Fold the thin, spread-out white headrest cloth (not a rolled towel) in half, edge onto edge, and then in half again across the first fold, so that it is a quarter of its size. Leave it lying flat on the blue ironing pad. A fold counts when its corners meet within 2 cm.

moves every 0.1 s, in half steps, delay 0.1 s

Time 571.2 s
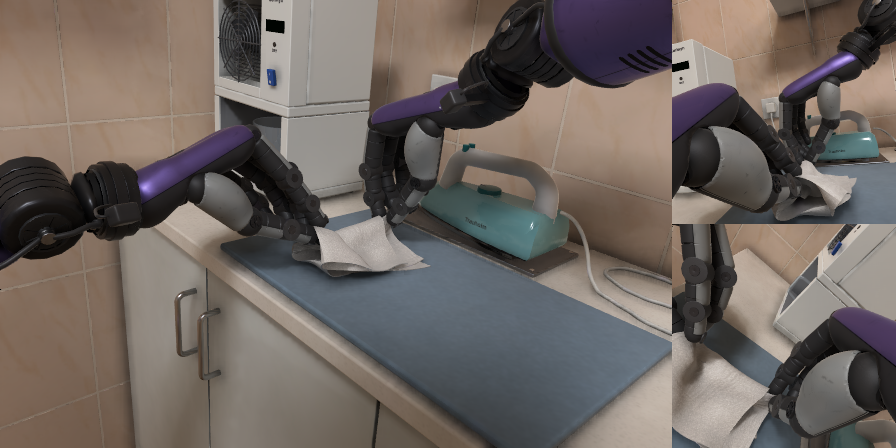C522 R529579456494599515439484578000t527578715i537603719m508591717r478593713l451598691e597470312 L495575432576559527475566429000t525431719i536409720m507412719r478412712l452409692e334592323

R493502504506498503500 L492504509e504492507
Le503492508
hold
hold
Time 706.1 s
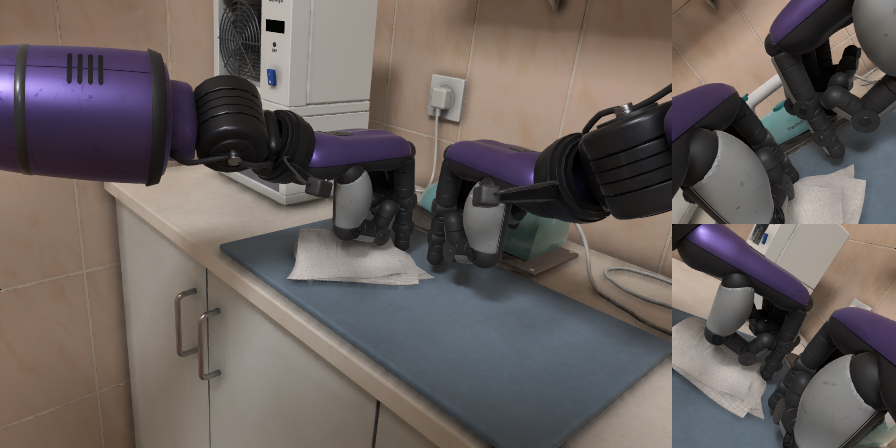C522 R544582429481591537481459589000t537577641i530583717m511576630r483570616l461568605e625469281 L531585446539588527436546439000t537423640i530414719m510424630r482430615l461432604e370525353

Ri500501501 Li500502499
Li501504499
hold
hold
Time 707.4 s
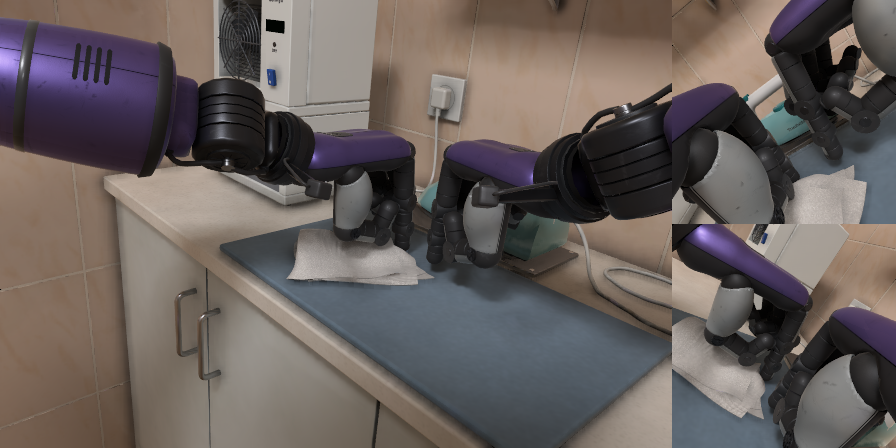C522 R544582429481591538481459589000t537577641i531584718m511576630r483570616l461568605e625469281 L531585447539588527436547439000t537423640i530416718m510424630r482430615l461432604e372513353

Le538454490
Le544458489
Li500501500e544458487
R500498497 Le546462487
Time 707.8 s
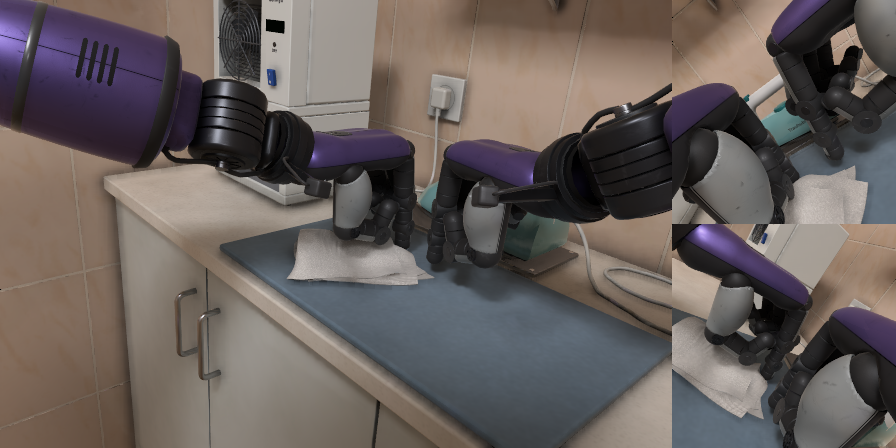C522 R544582429481591538481459589000t537577641i531584718m511576630r483570616l461568605e625469281 L531585447539588527436547439000t537423640i530415718m510424630r482430615l461432604e374504353

L496504493e546468487
L497502494e548470485
L498502493e548476485
R499496496 L500492494e544476484
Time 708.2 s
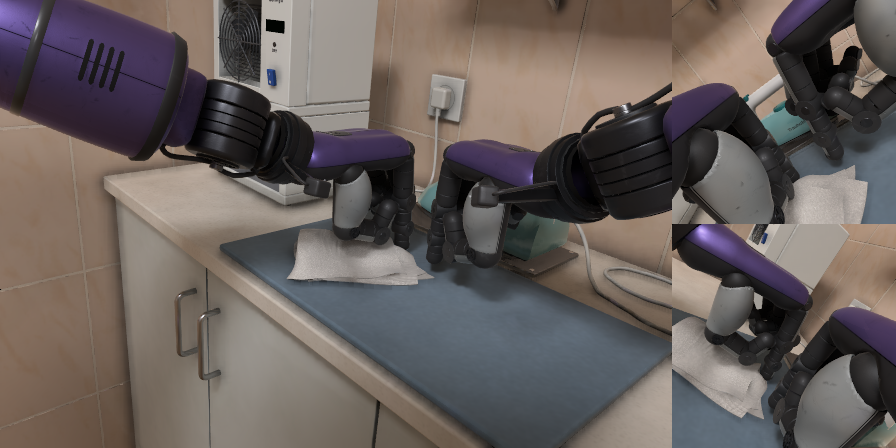C522 R544582429481591538481459589000t537577641i531584718m511576630r483570616l461568605e625469281 L531585447540588527436547439000t537423640i530416718m510424630r482430615l461432604e378497351

L500484497e545478485
R494498492503500503500 L499480496499506499500e538482487
R493500490506500506500 L497482492494516494500e530490490
R494500492510500507500e507542513 L496482490493524490500e520512497
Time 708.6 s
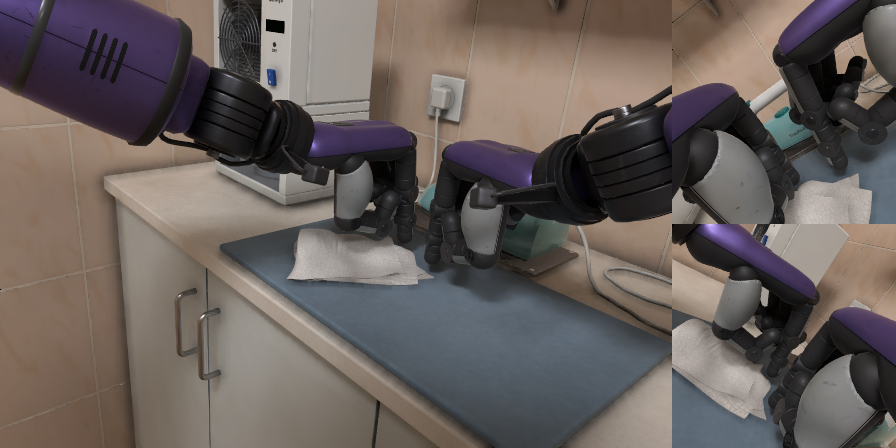C522 R543582428480590539481458589000t537577641i531584718m511576630r483570616l461568605e625470281 L532581446541588525434548441000t537423640i530416718m510424630r482430615l461432604e381490350

R496502493511500508500e524578501 L493490485491528489500e517532503
R491502494510500507500e525586500 L494494477494524489500e511546505
R497506494507500507500e510558510 L495504468494518492500e502548507
R491498497 L499506463e497542506
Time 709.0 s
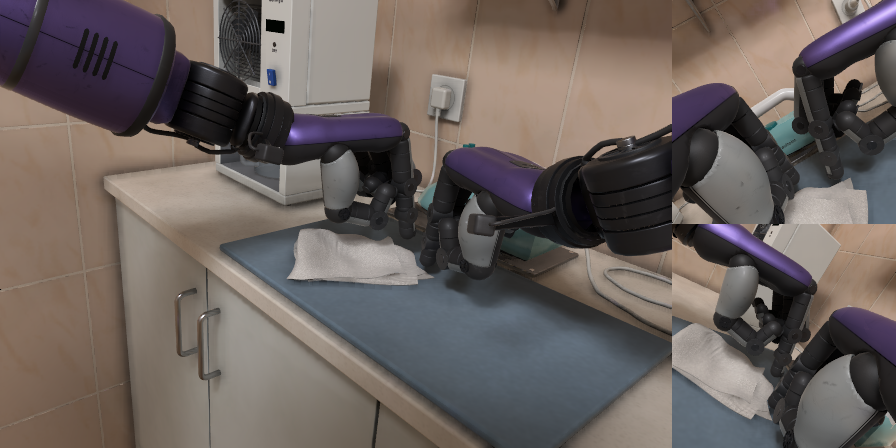C522 R541583428476586545484451586000t537577641i531584718m511576630r483570616l461568605e631481277 L532579442551585511427550452000t537423640i530416718m510424630r482430615l461432604e378491350

R490502496 L494508469e496538507
R494504497 L497512472
R499504499 L498512479
R499500499
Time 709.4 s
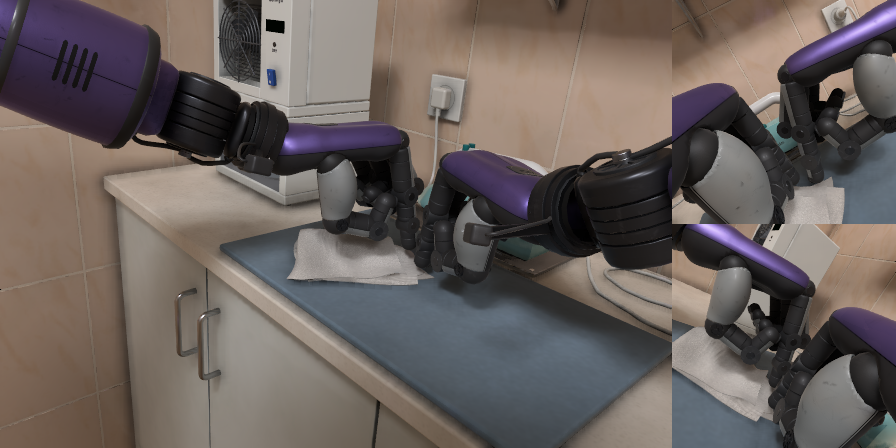C522 R539584428475585546484450585000t537577641i531584718m511576630r483570616l461568605e632484277 L532580436552585510428550453000t537423640i530416718m510424630r482430615l461432604e372494352

hold
hold
hold
hold
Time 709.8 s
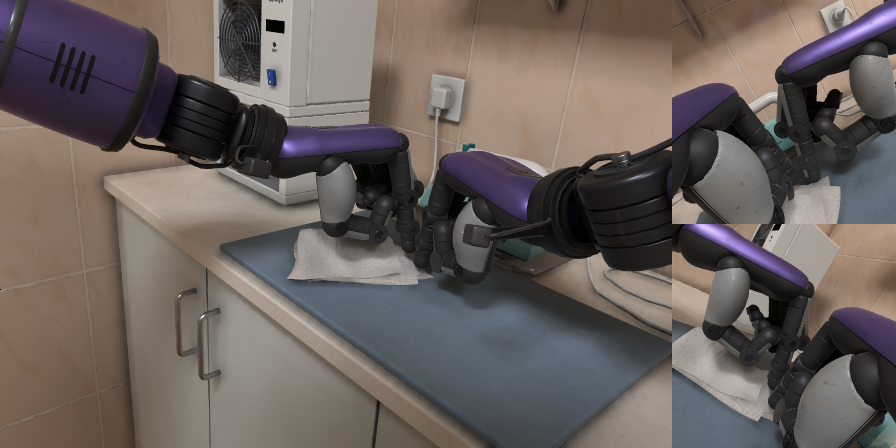C522 R539584428475585546484450585000t537577641i531584718m511576630r483570616l461568605e632485277 L532581436552585510427550453000t537423640i530416718m510424630r482430615l461432604e372495352

hold
R500496497
R500496497 L497500497
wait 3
L500502497
R500500497 L500506497
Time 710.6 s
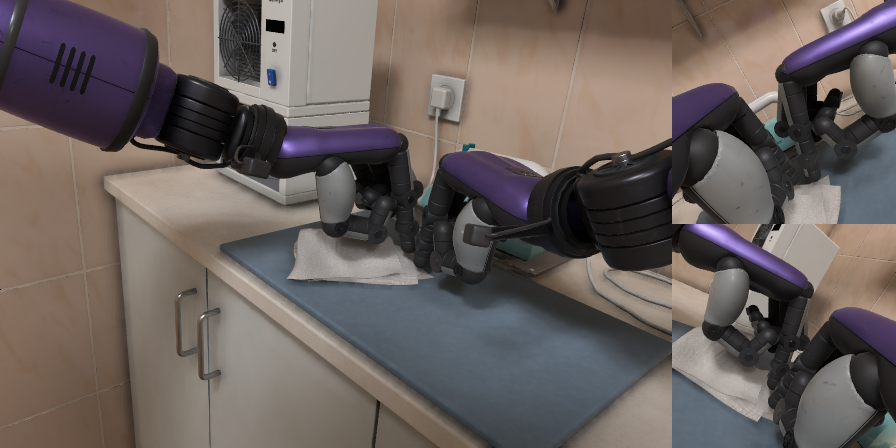C522 R539584428475585546484450585000t537577641i531584718m511576630r483570616l461568605e632485277 L531581436552585510427550453000t537423640i530416718m510424630r482430615l461432604e372495352

R500504497 L499508496
R500504497e486506526 L499508496
R500502497 L499506496
R500500497 L497506494
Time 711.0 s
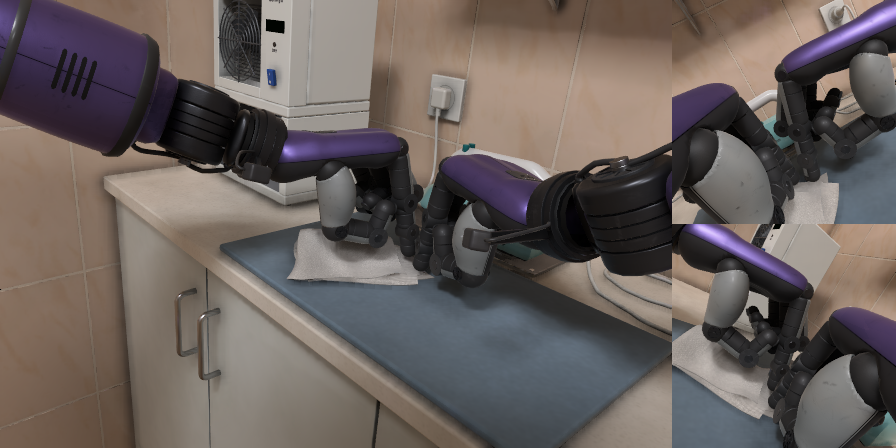C522 R539585428474585546484450585000t537577641i531584718m511576630r483570616l461568605e632485278 L532583436552585509427550453000t537423640i530416718m510424630r482430615l461432604e372496352

hold
hold
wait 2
R500500497
hold
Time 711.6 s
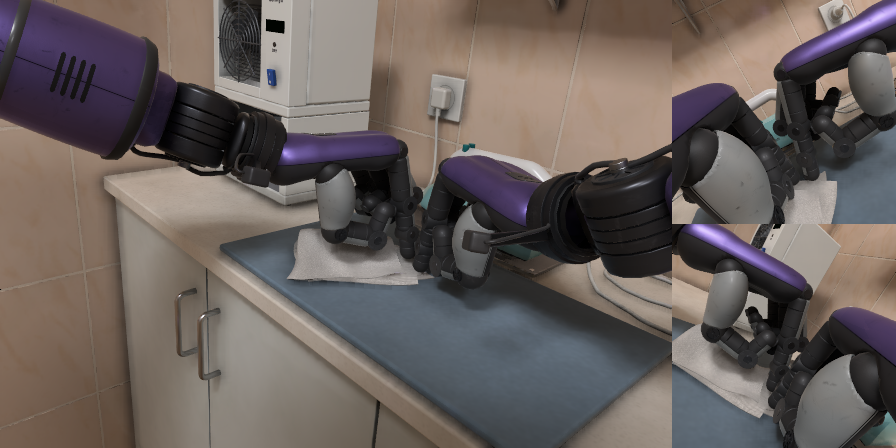C522 R539585428475585546484450585000t537577641i531584718m511576630r483570616l461568605e631485278 L531583435552585510427550453000t537423640i530416718m510424630r482430615l461432604e371497353

hold
hold
R499500499i499499500
hold
hold
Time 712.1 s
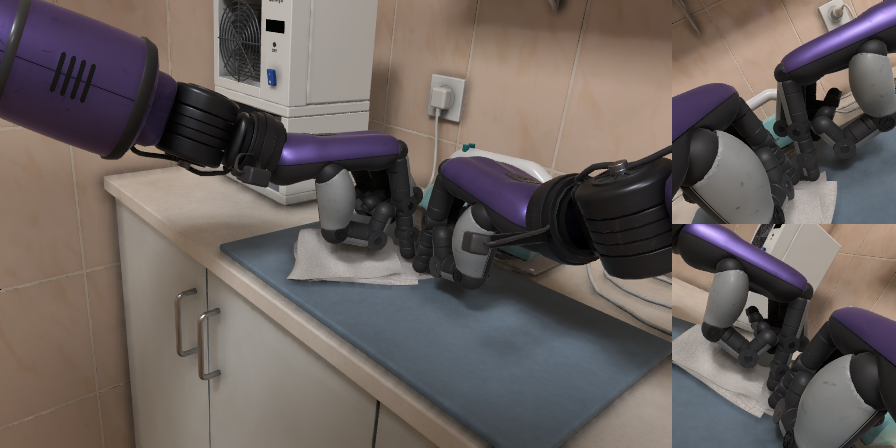C522 R539586428475585546484450585000t537577641i530584718m511576630r483570616l461568605e631485278 L531583435552585510427550453000t537423640i530416718m510424630r482430615l461432604e371497353

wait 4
Ri499501500
R500502497
hold
Ri499503501
hold
hold
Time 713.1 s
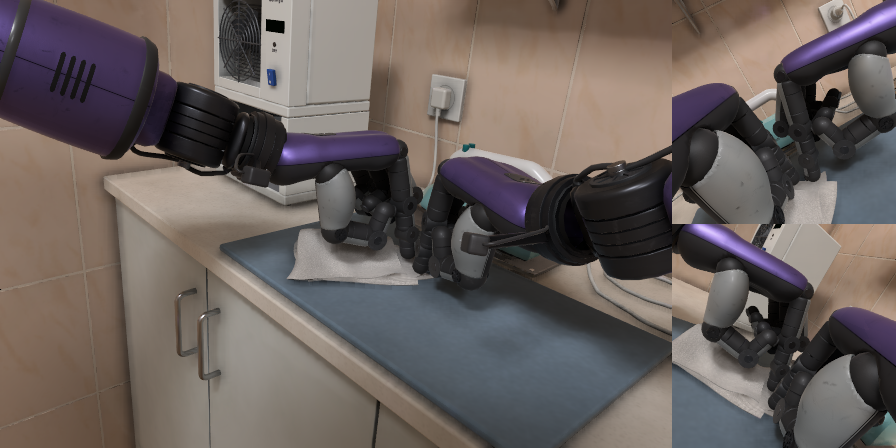C522 R539586428474585546484450585000t537577641i530583718m511576630r483570616l461568605e631486278 L531583435552585510427550453000t537423640i530416718m510424630r482430615l461432604e371497353

hold
R501500499
L499502499
hold
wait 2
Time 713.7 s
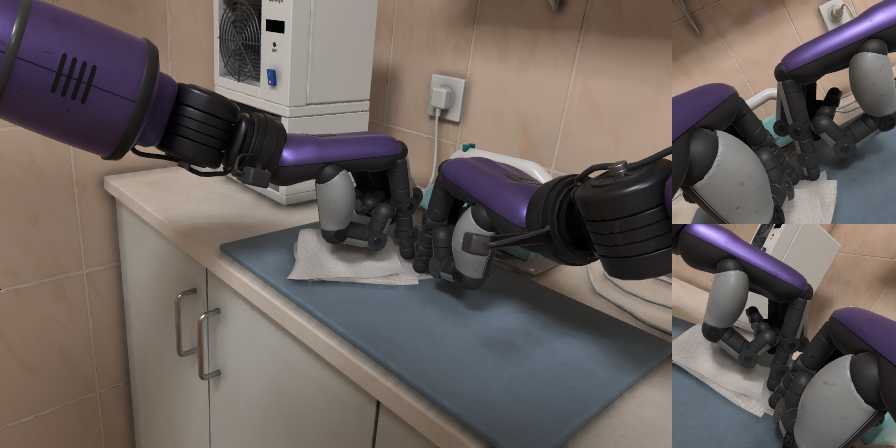C522 R539586428474585546484450585000t537577641i530584718m511576630r483570616l461568605e632486278 L531583436552585510427550453000t537423640i530416718m510424630r482430615l461432604e372497353

L499500496
L499502496
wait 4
Ri499500500 L499502499
hold
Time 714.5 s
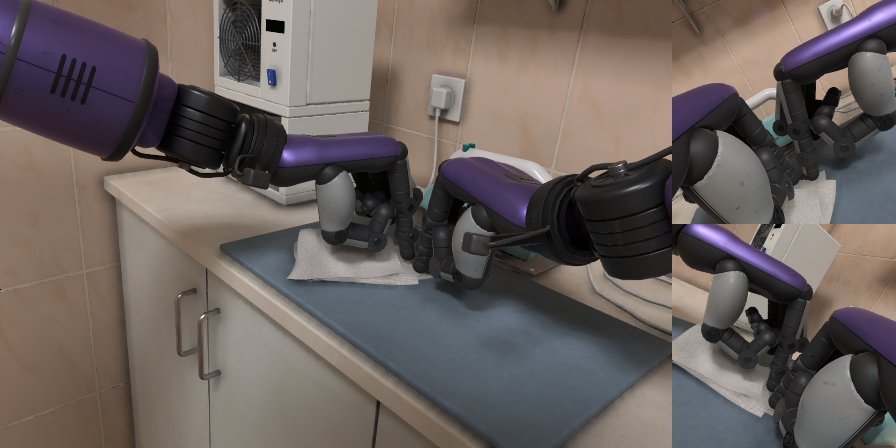C522 R539586428474585546484450585000t537577641i530584718m511576630r483570616l461568605e632486278 L531584435552585510427550453000t537423640i530416718m510424630r482430615l461432604e371498353

hold
L499500496
L499502496
hold
hold
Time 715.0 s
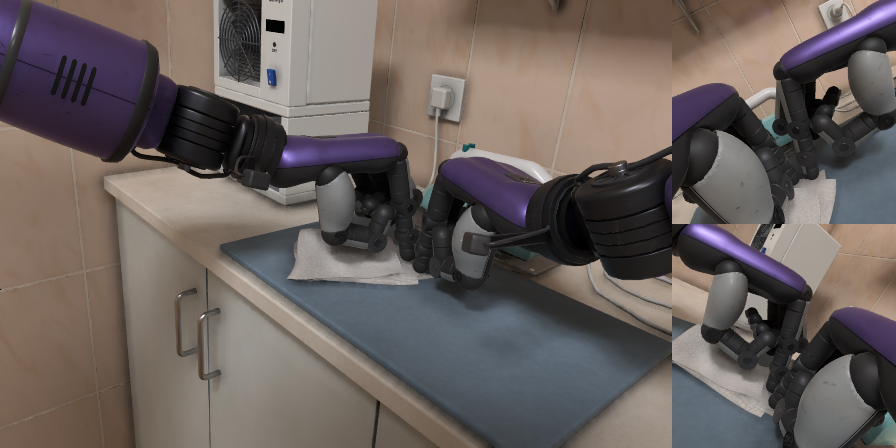C522 R539586428474585546484450585000t537577641i530584718m511576630r483570616l461568605e632486278 L531584435552585510427550453000t537423640i530416718m510424630r482430615l461432604e372498353

hold
hold
Ri500499500 L497502497
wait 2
L500502497
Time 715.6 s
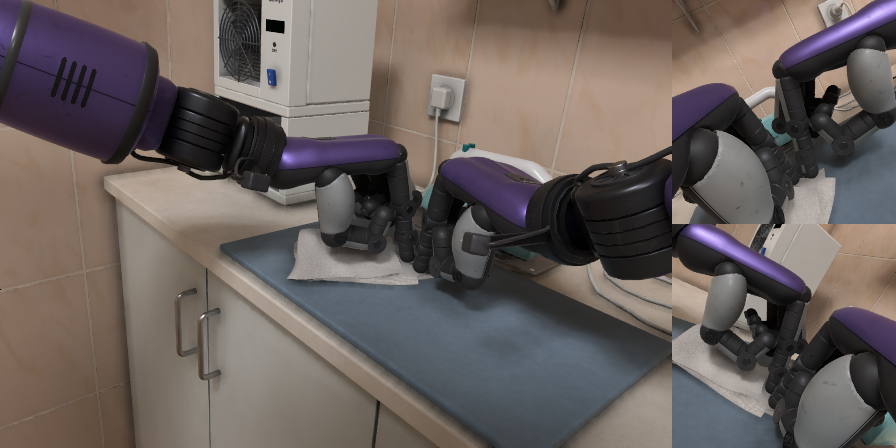C522 R539586428474585546484450585000t537577641i530584718m511576630r483570616l461568605e632486278 L531585435552585510427550453000t537423640i530416718m510424630r482430615l461432604e371498353

hold
hold
L497500497
hold
hold
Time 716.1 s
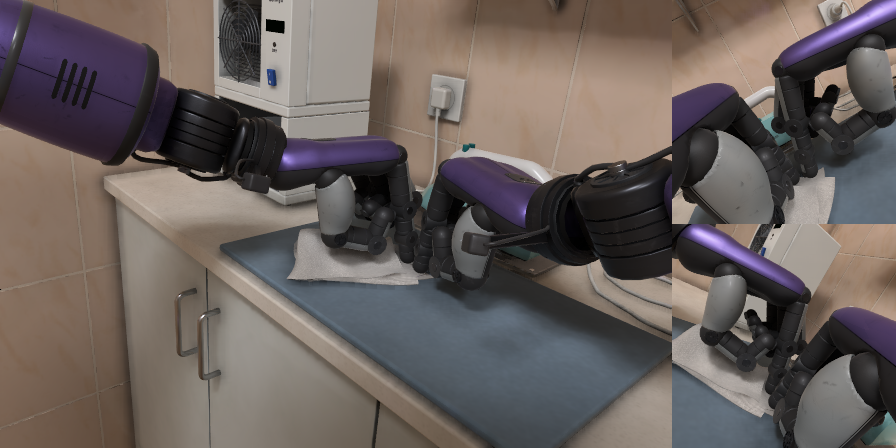C522 R539586428474585546484450585000t537577641i530584718m511576630r483570616l461568605e632486278 L531585435552585510427550453000t537423640i530416718m510424630r482430615l461432604e372499353

hold
L497500500
L496502504
L494502509
L496502510
L497500509
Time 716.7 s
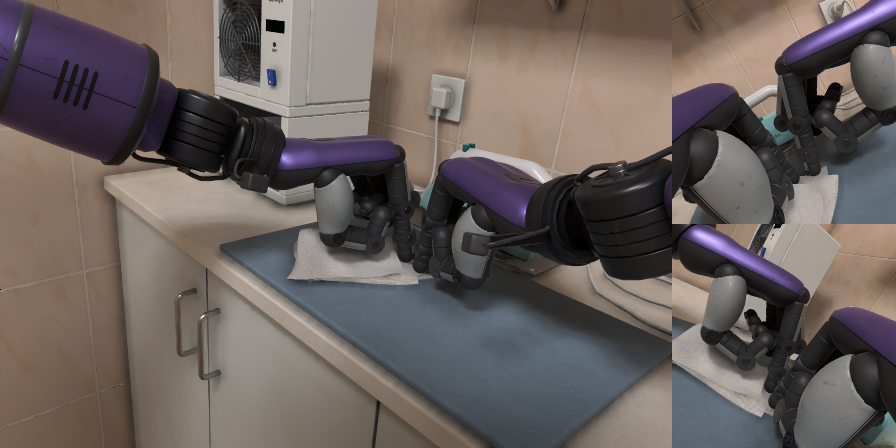C522 R539586428474585546484450585000t537577641i530584718m511576630r483570616l461568605e632486278 L531585437552585510427550453000t537423640i530416718m510424630r482430615l461432604e372499353

L496500510
L494502506
hold
hold
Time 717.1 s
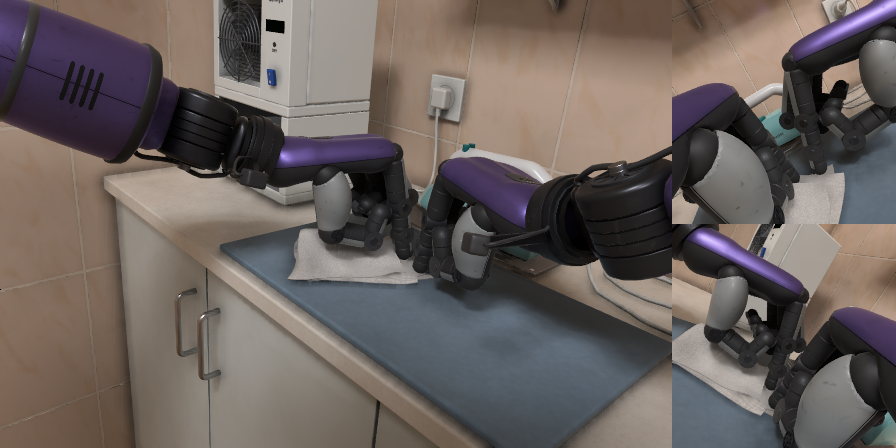C522 R539586428474585546484450585000t537577641i530584718m511576630r483570616l461568605e632486278 L530585439553585509427550453000t537423640i530416718m510424630r482430615l461432604e374499352

hold
Li500499500
R500498497
R500496497i500498499
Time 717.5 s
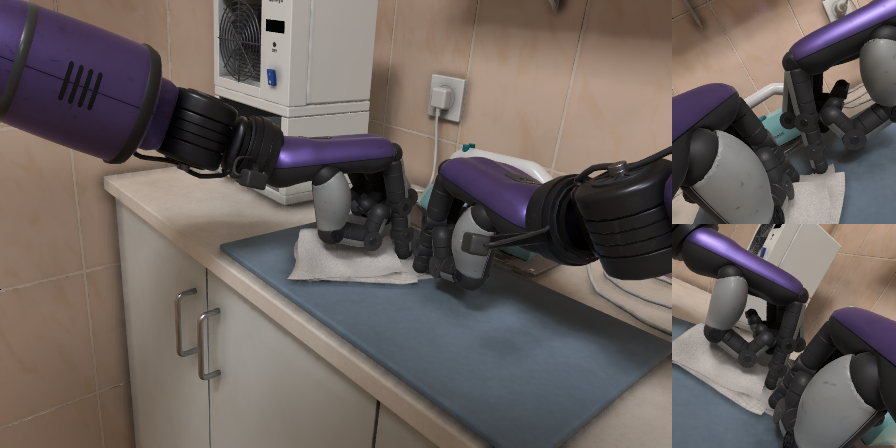C522 R539586428474585546484450585000t537577641i530584718m511576630r483570616l461568605e632486278 L530585439552585510427550453000t537423640i530416718m510424630r482430615l461432604e373499352

R503494497 Li500501500
R506492497 Li500502499
R507494498i500499500 Li500501500
R506496497
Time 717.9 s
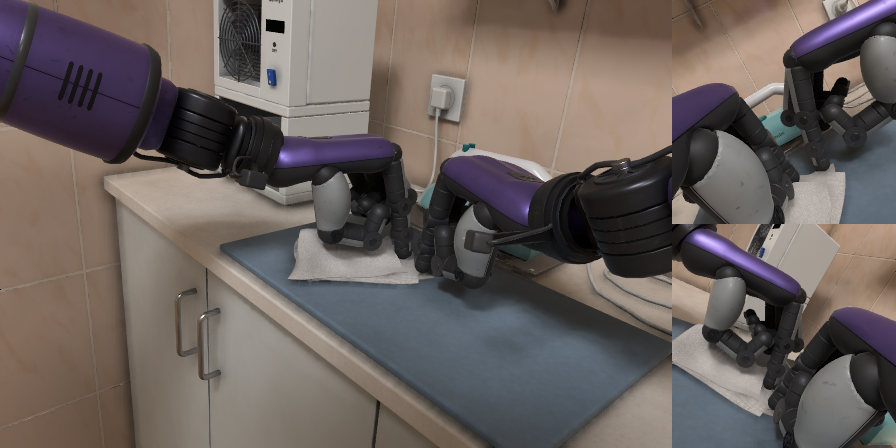C522 R540585427475585546484450585000t537577641i530582717m511576630r483570616l461568605e632485277 L530585440552585510427550453000t537423640i530417718m510424630r482430615l461432604e373499352

R503498497i500501501
hold
R501498499
Li500499500
hold
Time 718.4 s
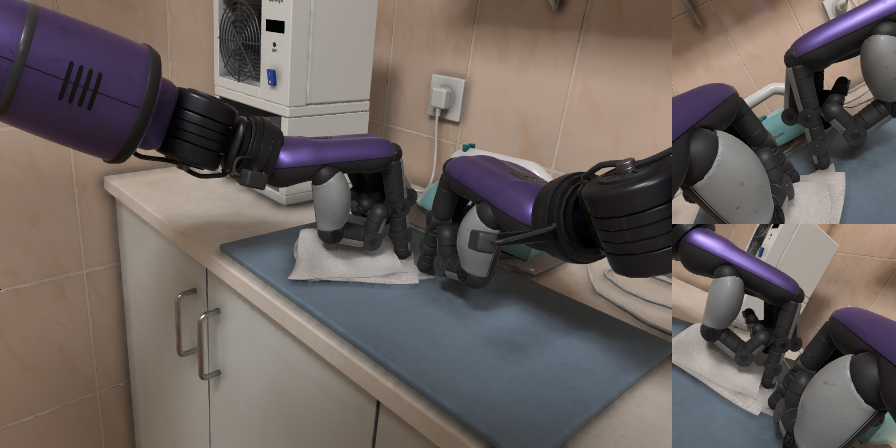C522 R541585427475585546484450585000t537577641i530583718m511576630r483570616l461568605e632485277 L530585439552585510427550453000t537423640i530417718m510424630r482430615l461432604e373499352

R500498497503502500500
R499498496509502503500e497534517 Li499497501
R499498496510502504500 Li499496501
R499500499511502503500
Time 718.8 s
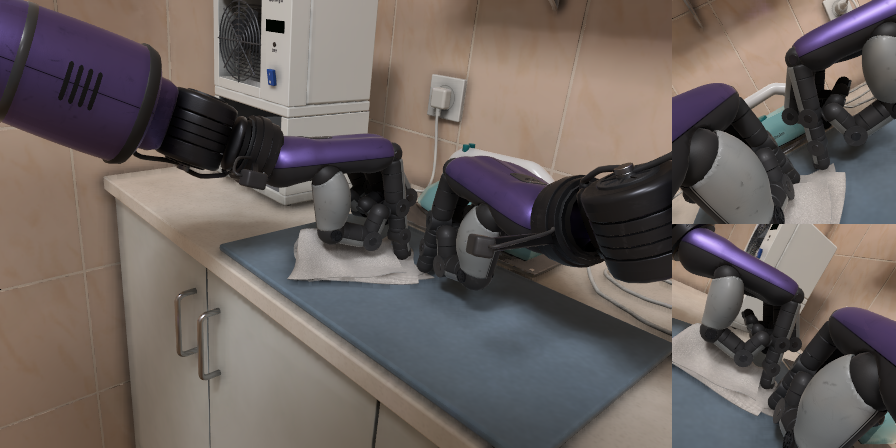C522 R540585427474584548485448584000t537577641i530583718m511576630r483570616l461568605e633487276 L530585440552585510427550453000t537423640i530418717m510424630r482430615l461432604e373499352

R497502500509500503500e496536518
R497502497506500503500e492516520 Li499495501
R500500497e488506524
Li499494502
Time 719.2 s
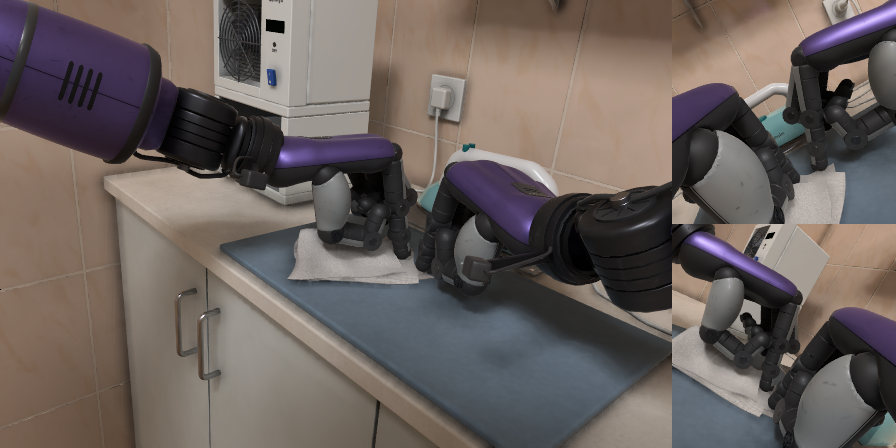C522 R540585428473580553487442581000t537577641i530583718m511576630r483570616l461568605e634492276 L530585440552585510428550453000t537423640i530418717m510424630r482430615l461432604e373499353

Li499493502
Li499497501
Li500499500
hold
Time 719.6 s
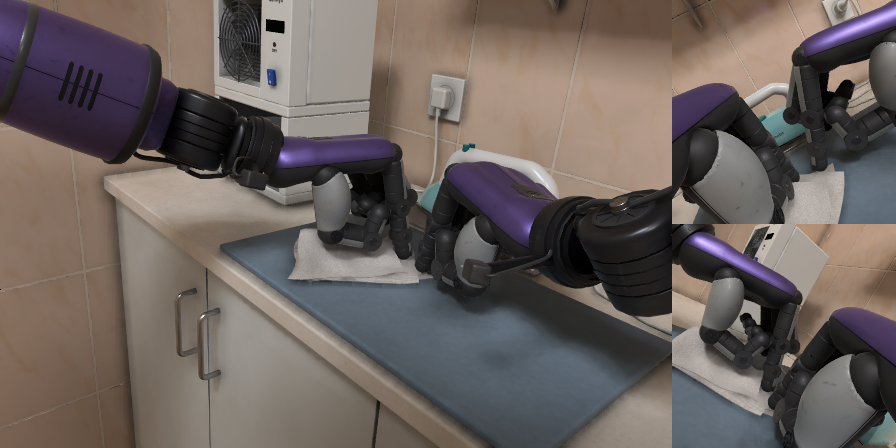C522 R540586428473580553487442580000t537577641i530583718m511576630r483570616l461568605e634492276 L530585439552585510427550453000t537423640i530416718m510424630r482430615l461432604e373499352

hold
hold
R500498497 Li499496501
R500500497
R500502497
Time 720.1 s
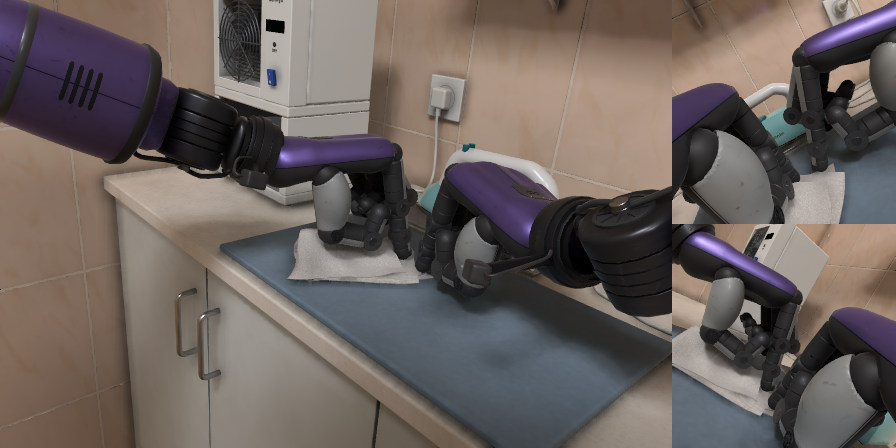C522 R540586428473580553487442580000t537577641i530583718m511576630r483570616l461568605e634492276 L530585439552585510427550453000t537423640i530417718m510424630r482430615l461432604e373499352

R500502497
R500502497 Li499495502
R500502497
Ri499501500 Li499496501
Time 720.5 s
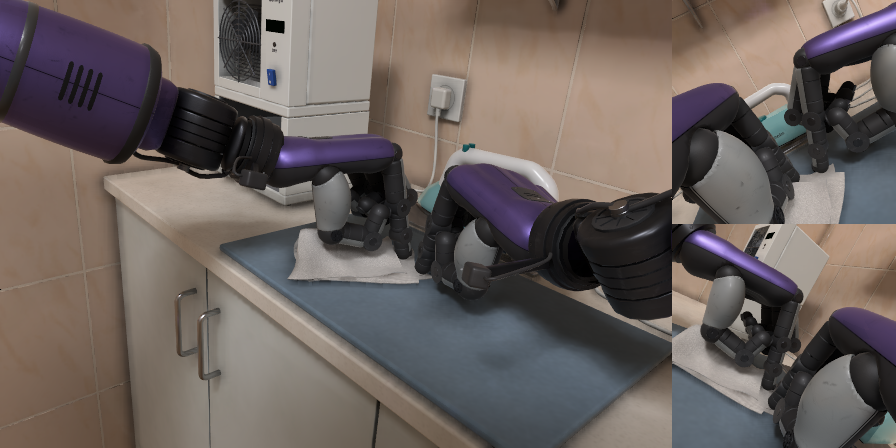C522 R540586428473580554487442580000t537577641i530583718m511576630r483570616l461568605e634492276 L530585439552585510427550453000t537423640i530415718m510424630r482430615l461432604e373499352

L499500499i500499500
Li499498501
Ri499502501 Li500500501
Ri499503501 Li499495502
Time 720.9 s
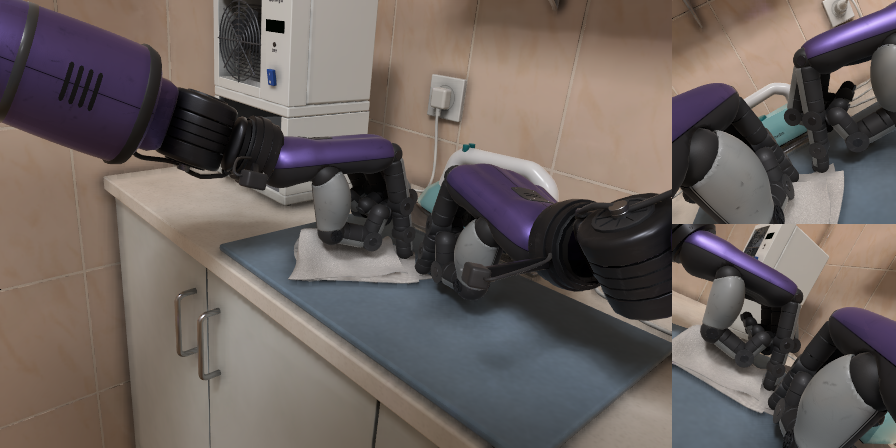C522 R540586428473580554487442580000t537577641i530582717m511576630r483570616l461568605e634493276 L530585439552585509427550453000t537423640i529413719m510424630r482430615l461432604e373499352

R500502497 Li500498501
Li500503499
R500502500 Li501506498
Li500504499
L499502499i501504499
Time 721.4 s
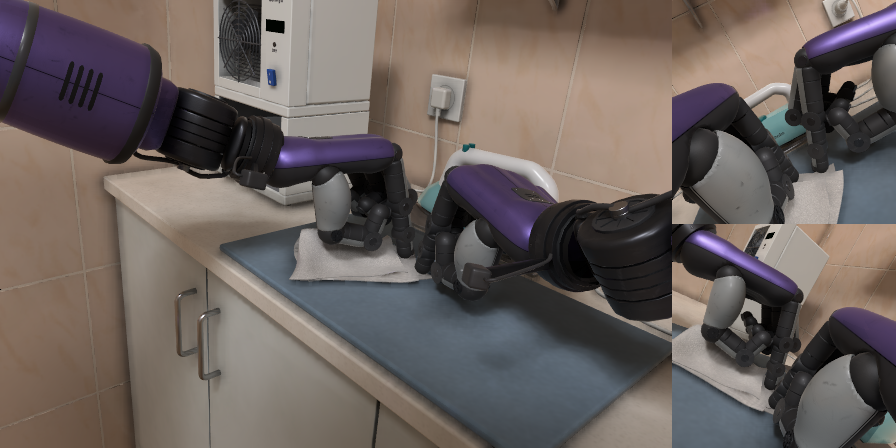C522 R540586428473580553487442580000t537577641i530584718m511576630r483570616l461568605e634493276 L530585440552585510427550453000t537423640i530414719m510424630r482430615l461432604e373499352

L497502503i501504499
L497502506
L496502507
L494502506
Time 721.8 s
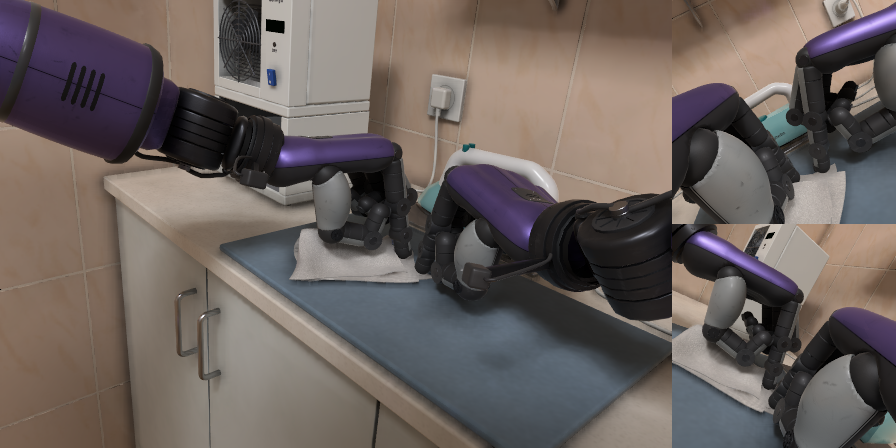C522 R540586428473580553487442580000t537577641i530584718m511576630r483570616l461568605e634493276 L530585440553585509427550453000t537423640i531418718m510424630r482430615l461432604e374499352

L494502506i499500500
Ri499500500 L494502509i499499500
Ri499500500 L496502507
Ri499500500 L497502506
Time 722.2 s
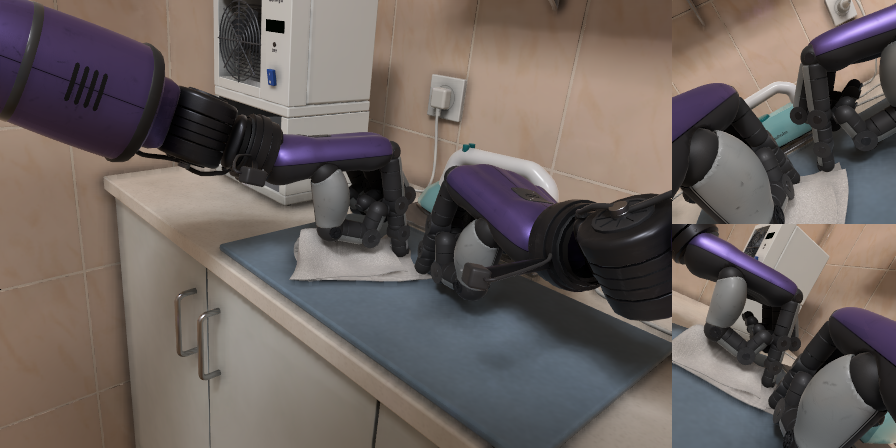C522 R540586428473580553487442580000t537577641i530584718m511576630r483570616l461568605e634493276 L530585442553585509427550453000t537423640i530419717m510424630r482430615l461432604e375499352

Ri499500500 Li499497501
Ri499500500
Ri499500500 Li499496501
Ri500499500 Li499496501
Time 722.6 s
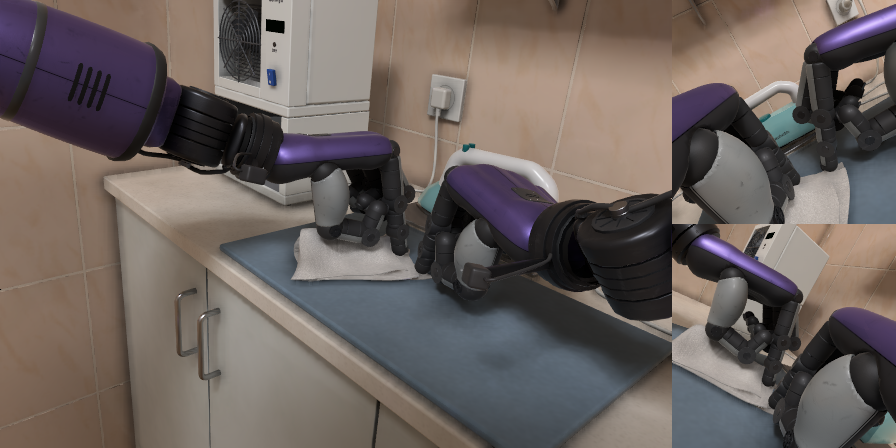C522 R540586428473580553487442580000t537577641i530584718m511576630r483570616l461568605e634493276 L530585443552585509427550453000t537423640i530418717m510424630r482430615l461432604e376499352

hold
Li499495502
L496502501
L496504507i499495502
L497504509i499497501
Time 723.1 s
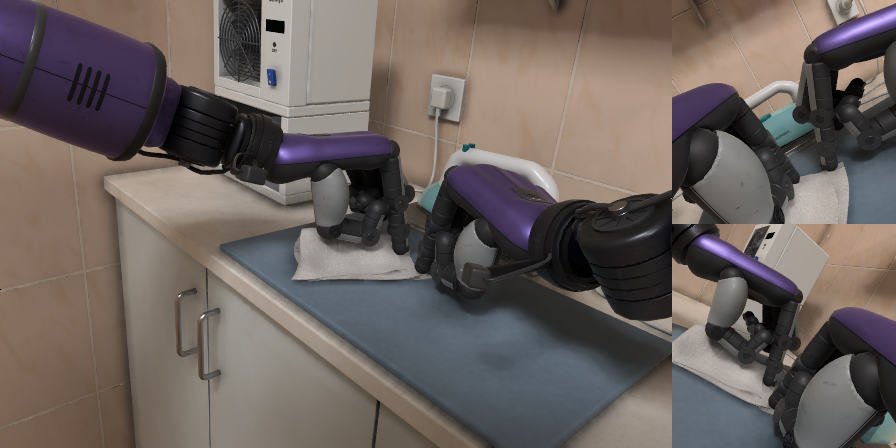C522 R540586428473580554487442580000t537577641i530584718m511576630r483570616l461568605e634493276 L530585443552585510427550453000t537423640i530416718m510424630r482430615l461432604e376499352

L496502507
L496502507i499499500
L494502509
L494502509i500501500
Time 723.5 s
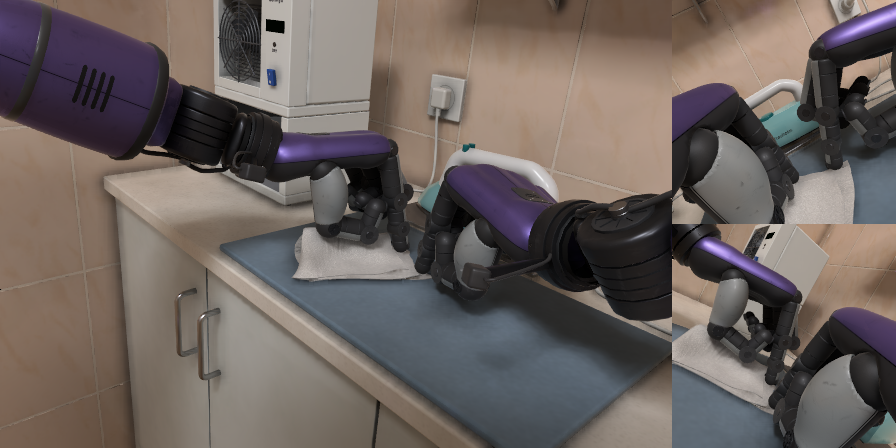C522 R540586428473580554487442580000t537577641i530584718m511576630r483570616l461568605e634493276 L529585445553585509427550453000t537423640i530413719m510424630r482430615l461432604e378500352

L494502509
hold
Li500501500
Li500501500
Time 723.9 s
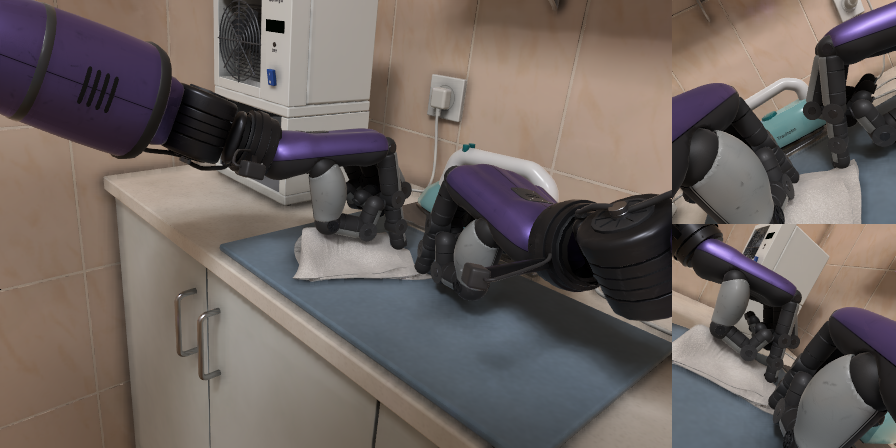C522 R540586428473580554487442580000t537577641i530584718m511576630r483570616l461568605e634493276 L529585448553585509427550453000t537423640i530415718m510424630r482430615l461432604e379500351

hold
R499498499 Li500502499
R500496497
R503494497e488494521 Li500501500
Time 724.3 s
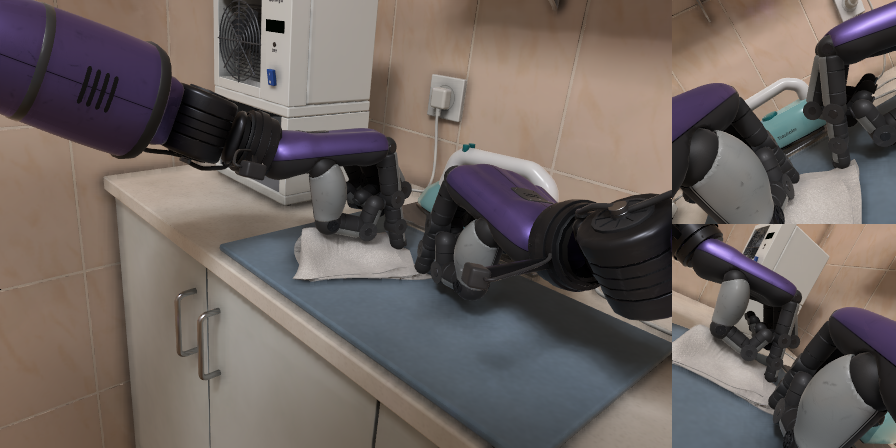C522 R540586428473580554487442580000t537577641i530584718m511576630r483570616l461568605e634493276 L529585448553585510427550453000t537423640i530416718m510424630r482430615l461432604e379500351

R507488498e483486526 Li499499500
R508484500497500500500i500499499e483478523
R511482503496498499500i500499500e481478526
R513490501491498497500i500501500e481470523 Li500503499
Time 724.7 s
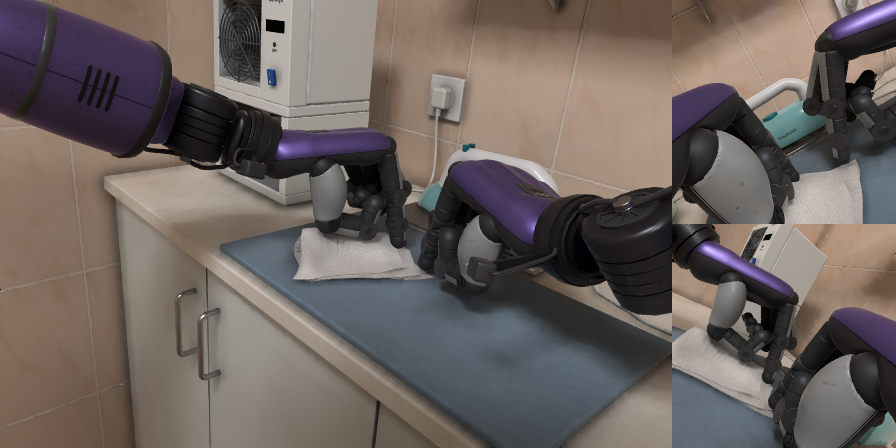C522 R541584428473580554487442580000t537577641i530583718m511576630r483570616l461568605e634489276 L529585448553584510428551453000t537423640i530416718m510424630r482430615l461432604e379500351

R513482507491498497500i500499500e479470524 L499502496500500500500i500502500
R513488504490500496500i500501500 Li500502500
R509486506494500497500 Li500501500
R507494501494500497500
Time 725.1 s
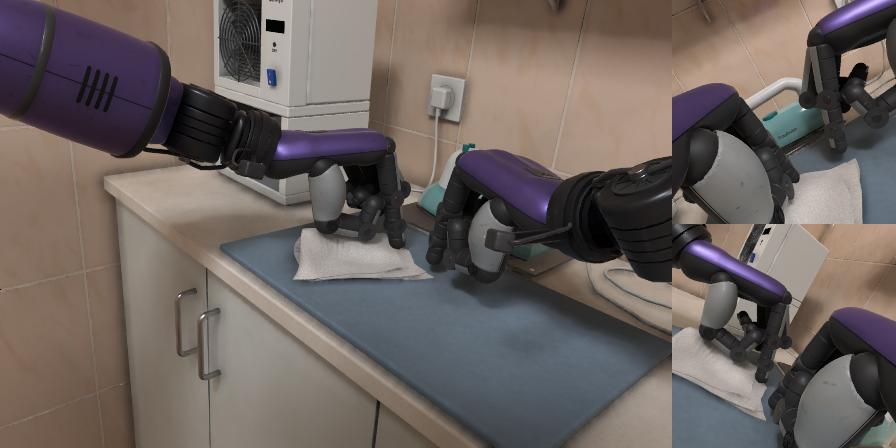C522 R544582429473583548485447584000t537577641i530583718m511576630r483570616l461568605e632482276 L529585448552585509427550453000t537423640i530416718m510424630r482430615l461432604e379500351

Ri500498500
R501496499i500496499
R501496499i500498500 Li500499500
Ri500502501
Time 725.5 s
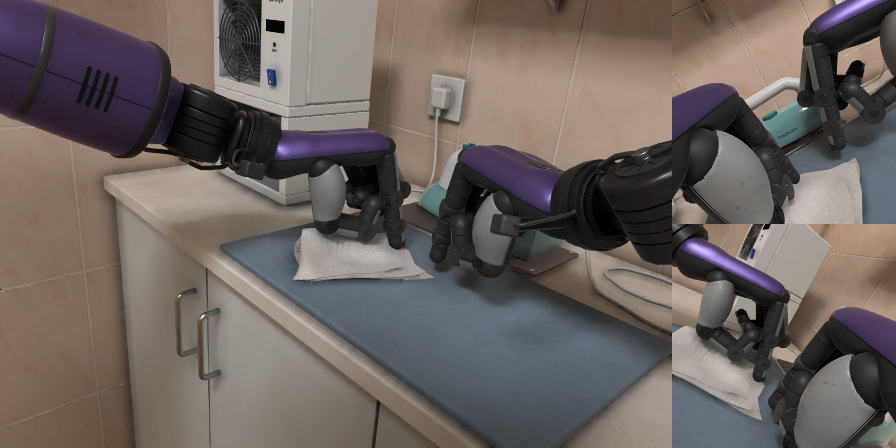C522 R545582429474585546485450585000t537577641i530582717m511576630r483570616l461568605e631479276 L529585448552585509427550453000t537423640i530417718m510424630r482430615l461432604e379500351

hold
Li499498501
Li499497501
R500500497
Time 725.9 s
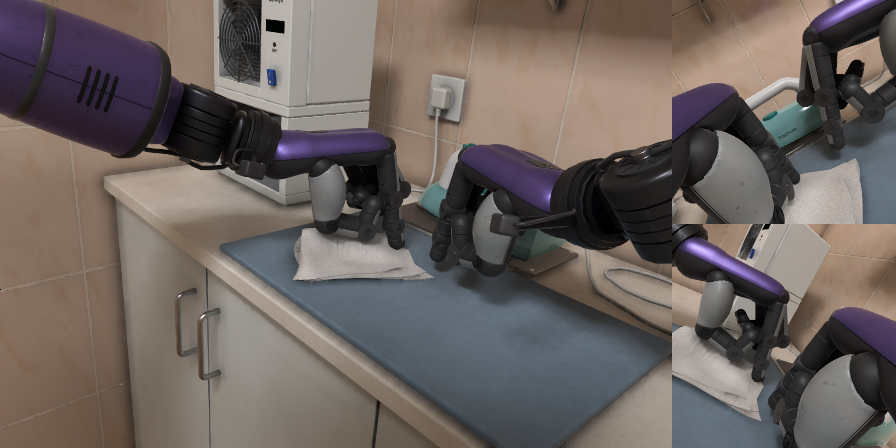C522 R545582429474585546485450585000t537577641i530584718m511576630r483570616l461568605e630479277 L529585448552585509427550453000t537423640i530417718m510424630r482430615l461432604e379500351

hold
hold
hold
R493494499 Li500501500
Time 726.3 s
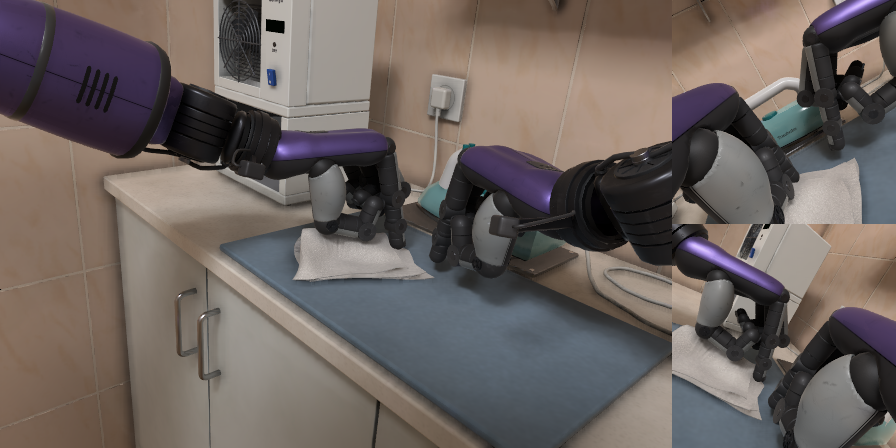C522 R545582429474585546485450585000t537577641i530584718m511576630r483570616l461568605e630479277 L529585448552585509427550453000t537423640i530415718m510424630r482430615l461432604e379500351

R486492500
R479490502
R473490502
R472494500501500499500
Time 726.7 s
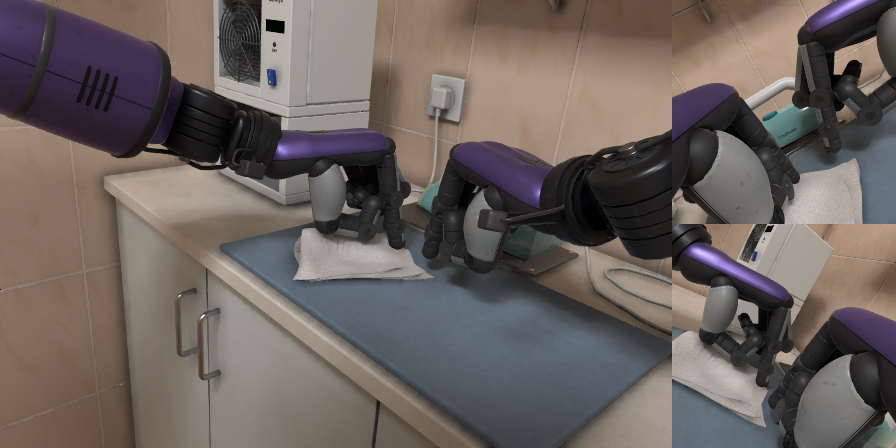C522 R542581430474585546485449585000t537577641i530584718m511576630r483570616l461568605e629478278 L529585448552585509427550453000t537423640i530417718m510424630r482430615l461432604e379500351

R472498498504500499500 L499504496
R472504495510500501500
R472506495513502504500 Li500499500
R479510496510502504500e493542530
